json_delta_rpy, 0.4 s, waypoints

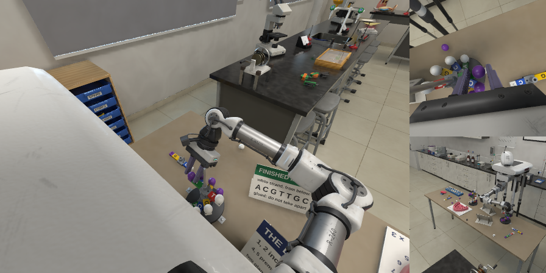R 466 345 132, -51 4 -86, 9 100 0, 37. Base. Head 44 43. Camera 230 57 661, 53 51 -68, 69 -72 0

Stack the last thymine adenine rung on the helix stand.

{"arm": {"position": {"x": 14.8, "y": 0.5, "z": 30.2}, "rotation": {"roll": -0.4, "pitch": -1.8, "yaw": -0.5}, "grip": 0.37}, "base": {"forward": 0.0, "left": 0.1, "turn_left": 0.0}}
